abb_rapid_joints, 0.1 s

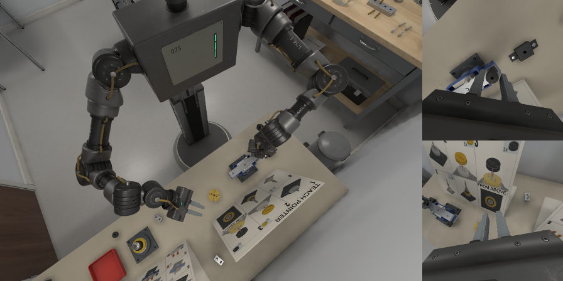R joints 26 44 -20 114 -70 -28 -106, 538 -252 1048, 53 47 -71, 66 -75 0, 17. L joints 77 15 -107 98 -71 -16 130, 450 110 931, 0 0 -100, 67 74 0, 33. Torso joints 902. Base. Camera 617 -207 1837, -36 17 -92, 52 86 -4
T_ROB_R: MoveAbsJ [26.1,43.7,-19.9,114.4,-69.8,-28.2,-106.0], vmax, fine, tool0;
T_ROB_R: g_MoveTo 16.7;
T_ROB_L: MoveAbsJ [77.0,15.1,-107.4,98.3,-71.1,-15.5,130.2], vmax, fine, tool0;
T_ROB_L: g_MoveTo 32.8;
Set_torso [902.4];
Set_base [0.0,0.0,0.0];

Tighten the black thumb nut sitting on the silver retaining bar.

T_ROB_R: MoveAbsJ [26.2,43.7,-19.9,114.5,-70.0,-28.2,-105.8], vmax, fine, tool0;
T_ROB_L: MoveAbsJ [75.5,15.5,-104.7,98.0,-73.4,-16.5,157.1], vmax, fine, tool0;
Set_torso [901.4];
Set_base [-0.1,0.0,0.0];
